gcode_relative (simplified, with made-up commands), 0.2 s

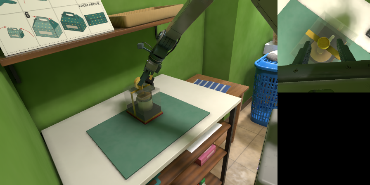R 688 -6 202, 52 28 -81, 49 -87 1, 56. Camera 187 565 543, 60 -64 -47, -77 -62 -14

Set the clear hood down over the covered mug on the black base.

G91 G1 X-17.1 Y-8.5 Z38.5
